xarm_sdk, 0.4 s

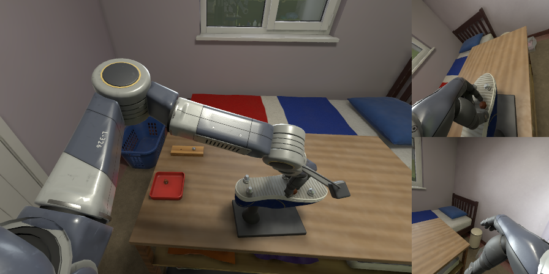R 302 -502 374, 61 8 -79, 60 -70 39, 96, tips 15 -12 123, 21 106 124, 4 106 125, -13 107 122, -28 104 102. L 493 -72 194, 0 1 -100, -86 51 0, 13, tips 15 -27 125, 15 -67 126, 7 -42 72, -10 -41 65, -22 -39 59. Base. Head 22 39. Camera 112 30 636, 72 29 -63, 37 -93 0
right.set_servo_cartesian([301.7, -501.6, 373.6, 153.5, -28.3, 53.8])
right.set_gripper_position(850)
right.move_thumb(14.9, -12.0, 123.1)
right.move_index(21.1, 105.6, 124.2)
right.move_middle(3.9, 106.3, 125.3)
right.move_ring(-12.5, 106.7, 121.6)
right.move_little(-28.1, 104.4, 102.2)
left.set_servo_cartesian([493.5, -72.4, 194.3, 179.7, 0.5, -120.8])
left.set_gripper_position(112)
left.move_thumb(14.8, -26.8, 124.6)
left.move_index(15.0, -66.7, 125.6)
left.move_middle(6.8, -42.2, 71.7)
left.move_ring(-9.9, -40.6, 65.4)
left.move_little(-21.7, -39.4, 59.1)
base.move(0.0, 0.0, 0.0)
head.move(21.7, 39.1)

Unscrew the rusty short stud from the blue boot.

right.set_servo_cartesian([301.7, -501.9, 373.5, 153.5, -28.3, 53.8])
left.set_servo_cartesian([495.7, -73.7, 194.4, 179.9, 0.1, -155.7])
left.set_gripper_position(115)
left.move_thumb(14.7, -26.7, 124.7)
left.move_index(14.9, -66.2, 125.5)
left.move_middle(6.2, -43.3, 74.0)
left.move_ring(-9.9, -40.3, 65.8)
left.move_little(-21.4, -39.5, 59.4)
